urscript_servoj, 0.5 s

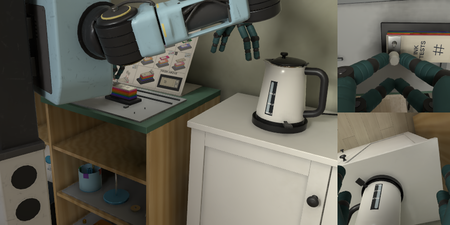R joints 111 36 -95 86 -74 98 140, 508 -161 260, 0 0 -100, 0 100 0, 112, tips 19 -66 131, 19 66 131, -19 66 131, -19 -66 131. L joints 101 81 -107 123 -92 84 -37, 388 326 100, 1 0 -100, 21 -98 0, 9, tips 19 13 131, 19 -12 131, -19 -5 131, -19 7 131. Torso joints 661. Base. Camera -339 -850 463, 61 71 -35, 76 -65 2
servoj([1.9341, 0.6311, -1.6639, 1.5045, -1.2859, 1.7123, 2.4513]) # right
rq_move(0) # right
set_thumb([0.019, -0.066, 0.131]) # right
set_index([0.019, 0.066, 0.131]) # right
set_middle([-0.019, 0.066, 0.131]) # right
set_ring([-0.019, -0.066, 0.131]) # right
servoj([1.7709, 1.4180, -1.8741, 2.1427, -1.6103, 1.4613, -0.6404]) # left
rq_move(235) # left
set_thumb([0.019, 0.013, 0.131]) # left
set_index([0.019, -0.012, 0.131]) # left
set_middle([-0.019, -0.005, 0.131]) # left
set_ring([-0.019, 0.007, 0.131]) # left
set_torso([0.661])
set_base([0.000, 0.000, 0.0000])

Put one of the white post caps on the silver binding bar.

servoj([1.7610, 1.3924, -1.8746, 2.1044, -1.6043, 1.4517, -0.6543]) # left
rq_move(255) # left
set_thumb([0.019, 0.010, 0.129]) # left
set_index([0.019, -0.006, 0.128]) # left
set_middle([-0.019, 0.001, 0.128]) # left
set_ring([-0.019, 0.001, 0.129]) # left
set_base([0.000, 0.000, 0.0001])
